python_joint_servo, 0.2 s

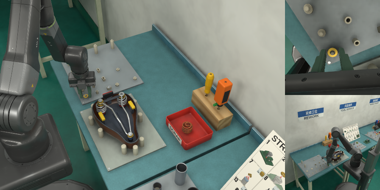R joints -51 53 111 0 17 -17, 341 246 18, 0 0 -100, 93 -37 0, 28. Torso joints 528. Base. Camera 145 -737 1002, 31 63 -72, 89 -45 -1
arm.servo_j([-0.894, 0.917, 1.934, -0.002, 0.290, -0.296])
arm.gripper.move(0.028)
torso.move(0.528)
base.move(0.000, 0.000, 0.000)

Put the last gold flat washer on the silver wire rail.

arm.servo_j([-0.894, 0.916, 1.931, -0.002, 0.295, -0.295])
arm.gripper.move(0.017)
